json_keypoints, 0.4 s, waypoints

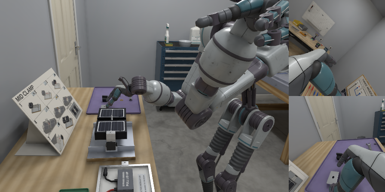R 670 -336 52, 67 -17 -72, -25 -97 0, 41, tips 21 16 153, 21 100 155, 9 54 93. L 636 527 579, 97 7 -23, 7 -100 -1, 119, tips 21 14 152, 30 -130 154, 6 -130 154. Base. Camera 941 859 612, -36 -85 -39, -93 38 3
{"right": {"points": [590.0, -315.0, 138.9, 677.8, -306.0, 52.1, 662.7, -365.1, 52.1], "thumb": [21.0, 15.7, 153.1], "index": [21.4, 100.0, 154.7], "middle": [8.9, 54.1, 93.2]}, "left": {"points": [520.0, 518.9, 606.8, 641.1, 457.9, 577.7, 631.6, 596.6, 579.5], "thumb": [21.5, 13.6, 151.9], "index": [29.9, -129.6, 153.6], "middle": [5.8, -130.1, 154.5]}, "base": [0.0, 0.0, 0.000]}

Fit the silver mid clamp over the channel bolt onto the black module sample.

{"right": {"points": [607.8, -319.7, 112.5, 695.5, -310.5, 25.6, 680.5, -369.5, 25.6], "thumb": [21.1, 15.5, 153.1], "index": [21.2, 100.3, 154.7], "middle": [8.9, 54.1, 93.3]}, "left": {"points": [520.3, 518.3, 606.9, 641.3, 457.3, 577.8, 631.9, 595.9, 579.6], "thumb": [21.3, 13.5, 151.9], "index": [29.9, -129.5, 153.6], "middle": [5.8, -130.0, 154.5]}, "base": [0.0, -0.2, 0.000]}
